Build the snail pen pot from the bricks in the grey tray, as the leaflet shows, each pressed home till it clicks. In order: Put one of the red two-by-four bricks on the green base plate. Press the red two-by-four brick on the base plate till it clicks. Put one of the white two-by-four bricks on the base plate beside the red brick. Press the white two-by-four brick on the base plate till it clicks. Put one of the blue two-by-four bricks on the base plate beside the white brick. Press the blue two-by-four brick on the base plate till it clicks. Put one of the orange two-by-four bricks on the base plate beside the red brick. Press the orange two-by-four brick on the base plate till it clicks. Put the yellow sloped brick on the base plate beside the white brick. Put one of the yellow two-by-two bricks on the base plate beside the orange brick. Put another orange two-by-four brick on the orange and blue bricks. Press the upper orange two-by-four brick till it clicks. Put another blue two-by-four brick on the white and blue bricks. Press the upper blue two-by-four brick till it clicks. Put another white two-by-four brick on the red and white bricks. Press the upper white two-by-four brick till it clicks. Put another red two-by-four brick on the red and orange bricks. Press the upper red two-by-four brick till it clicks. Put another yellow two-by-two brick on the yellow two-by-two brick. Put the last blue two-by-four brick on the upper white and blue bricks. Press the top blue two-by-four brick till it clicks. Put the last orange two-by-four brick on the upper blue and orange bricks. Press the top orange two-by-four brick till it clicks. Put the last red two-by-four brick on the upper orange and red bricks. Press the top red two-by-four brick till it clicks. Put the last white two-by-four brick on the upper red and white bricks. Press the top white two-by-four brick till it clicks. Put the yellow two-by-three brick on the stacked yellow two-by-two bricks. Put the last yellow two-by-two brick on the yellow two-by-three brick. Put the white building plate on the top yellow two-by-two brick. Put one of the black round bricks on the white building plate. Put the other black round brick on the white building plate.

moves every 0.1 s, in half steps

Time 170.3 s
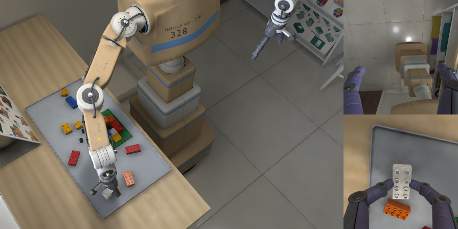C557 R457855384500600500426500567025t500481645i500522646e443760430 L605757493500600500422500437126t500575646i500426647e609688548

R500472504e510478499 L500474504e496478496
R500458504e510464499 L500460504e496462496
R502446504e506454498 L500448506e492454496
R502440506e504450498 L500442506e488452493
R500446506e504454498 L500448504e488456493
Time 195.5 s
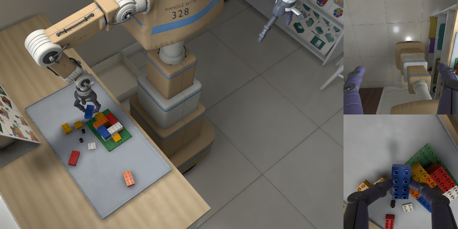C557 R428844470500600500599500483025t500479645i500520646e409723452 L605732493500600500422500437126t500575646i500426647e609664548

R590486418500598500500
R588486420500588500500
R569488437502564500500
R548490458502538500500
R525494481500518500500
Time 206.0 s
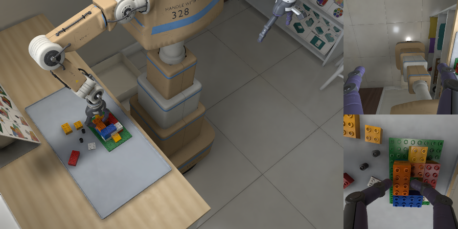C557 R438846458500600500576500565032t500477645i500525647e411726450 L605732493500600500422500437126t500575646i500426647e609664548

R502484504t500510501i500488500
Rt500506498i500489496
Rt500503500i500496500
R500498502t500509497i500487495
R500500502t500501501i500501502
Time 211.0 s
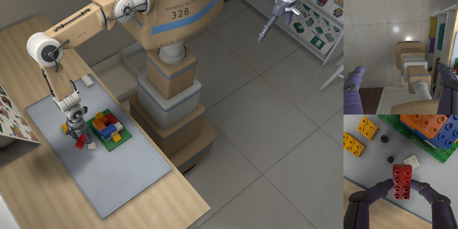C557 R424844438499600499593500463025t500481645i500522646e410721450 L605732494500600500422500437126t500575646i500426647e609664548

R578468618502560498500
R578482616502554498500
R574494612502548498500
R556504585500534500500
R537508558500518500500
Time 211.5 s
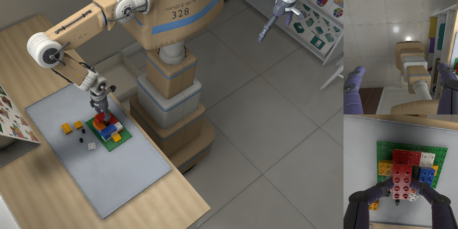C557 R442841466499600500568500426025t500481645i500522646e410725451 L605732493500600500422500437126t500575646i500426647e609664548

R520506531500506498500
hold
hold
R500498502500500500500
hold
hold
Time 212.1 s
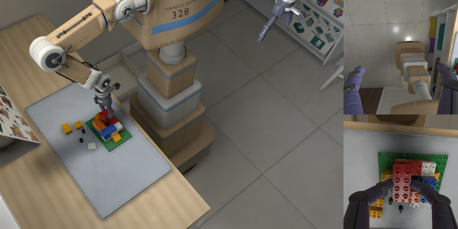C557 R445842469500600500565500424025t500481645i500522646e411728451 L605732493500600500422500437126t500575646i500426647e609664548

R500512502
R498526504500502500500
R496528504
R496520502
R496514500
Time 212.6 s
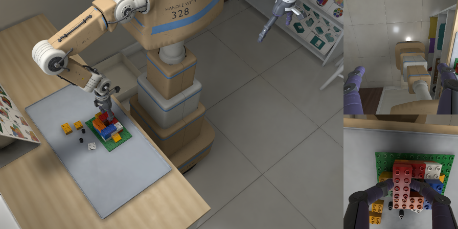C557 R444847469500600500565500424025t500481645i500522646e412732451 L605732493500600500422500437126t500575646i500426647e609664548

R498514502
R500512502
R500512502t500523490i500465483
R500508502t500508497i500487496
R500504502t500499500i500501500
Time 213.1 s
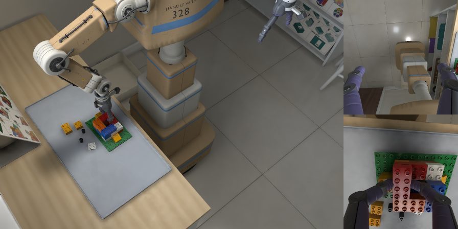C557 R444849469500600500565500424026t500480645i500523646e412734451 L605732493500600500422500437126t500575646i500426647e609664548

R500502502t500497500i500503500
R500500502t500497500i500503500
R502490502i500502500
R502480504
R500472504t500498500i500500501
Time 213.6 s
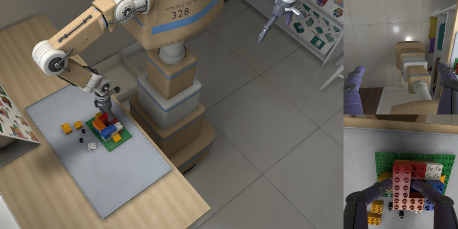C557 R444847469500600500565500424033t500477645i500526646e412733451 L605732493500600500422500437126t500575646i500426647e609664548

R500470502t500504501i500495501
R502476500t500510501i500489501
R502482500i500488500
Rt500504499i500493498
R500498502t500513494i500479491
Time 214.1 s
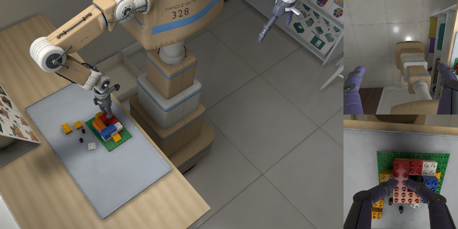C557 R444843469500600500565500424013t500485646i500515646e411729451 L605732493500600500422500437126t500575646i500426647e609664548

Rt500505498i500492497
R500502504t500512495i500483493
R500508504t500494503i500507504
R500514502t500500501i500499501
R500520502t500495503i500507504
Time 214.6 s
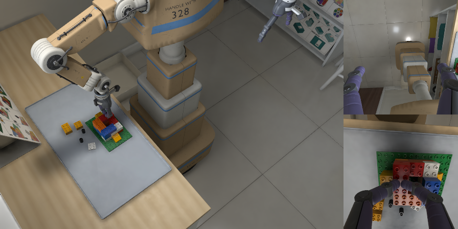C557 R444845469500600500565500424000t500491644i500507644e411730451 L605732494500600500422500437126t500575646i500426647e609664548

R502526502
R502524498t500494504i500507503
R504520498t500487505i500511503
R504508496t500485506i500513504
R504494496t500479507i500518504
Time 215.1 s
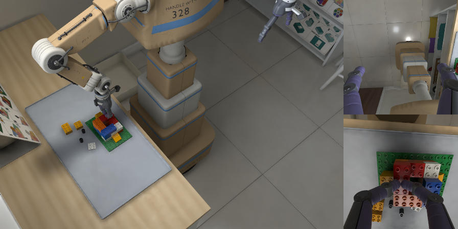C557 R444846469500600500565500424002t500490643i500508644e412731451 L605733493500600500422500437126t500575646i500426647e609664548

R502486500t500469505i500530503
R500484502t500481501i500531502
R500486504t500496498i500512499
Rt500505498i500498499
Rt500506499i500492500
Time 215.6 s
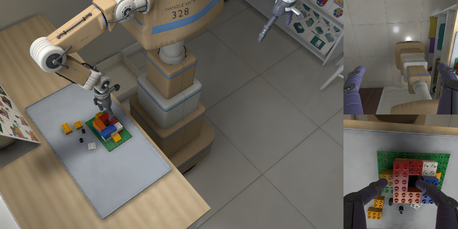C557 R444843469500600500565500424048t500469646i500533647e411729451 L605732494500600500422500437126t500575646i500426647e609664548

hold
Ri500496500
R500496506500498500500
R491492524500492500500
R480490547500480500500
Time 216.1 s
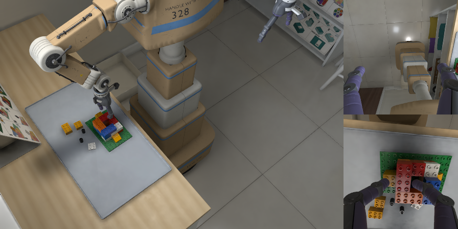C557 R443843472500600500568500427040t500471646i500528647e411729451 L605732493500600500422500437126t500575646i500426647e609664548

R462496580500456500500
R449504608498432500500
R438512625498410498500
R434518625498398500500e494576546
R436524625498392500500
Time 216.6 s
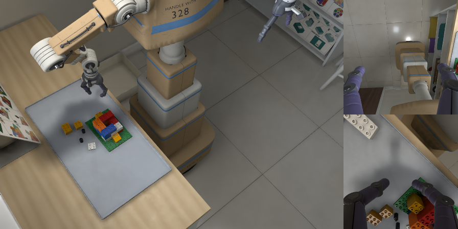C557 R430845496500600501598500479040t500471646i500528647e408738458 L604732494500600500422500437126t500575646i500426647e609664548

R438526625498390500500
R438526627498398500500
R442526623498410500500
R455526598498438500500
R473522561498466500500
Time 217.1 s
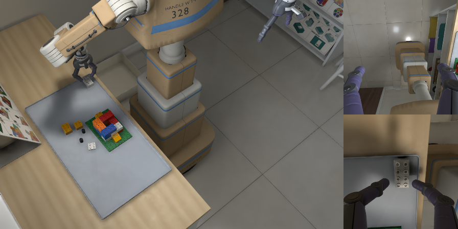C557 R414853527501600500581500559040t500471646i500528647e408757479 L605732494500600500422500437126t500575646i500426647e609664548

R487512529500484502500
hold
hold
hold
hold
hold
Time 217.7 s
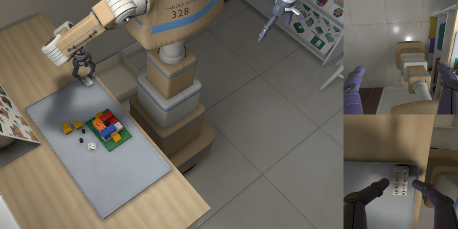C557 R413854529500600500578500563040t500471646i500528647e408759482 L605732493500600500422500437126t500575646i500426647e609664548

R500500502
hold
hold
R500498502
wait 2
R500516502
R500530500
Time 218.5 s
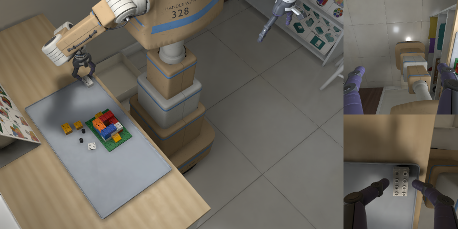C557 R413855529500600500578500562040t500471646i500528647e408759483 L605732493500600500422500437126t500575646i500426647e609664548

R500528500500502500500
R502516502t500505500i500495500e508512498
R500504504
Rt500505500i500495500
Rt500505500i500495500
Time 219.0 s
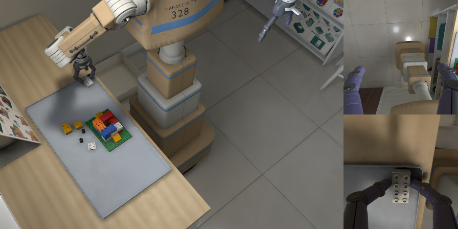C557 R413860529500600500579500562031t500476646i500524647e410761483 L605732493500600500422500437126t500575646i500426647e608664548

R500494502t500505500i500495500
R500476502t500505499i500492498
R502456498t500517493i500475489
R517448477t500527486i500460477
R532450452t500531484i500456474
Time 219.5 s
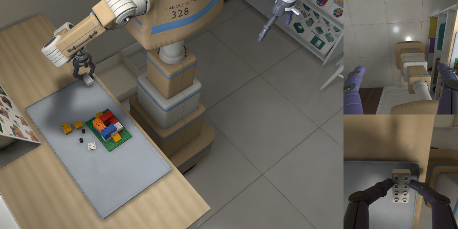C557 R414853527499600500579500562025t500479646i500521646e408758480 L605732494500600500422500437126t500575646i500426647e608664548

R550458422498498498500i500456474
R561468405
R567474393500498500500
R570474391500498500500
R569474395500496498500
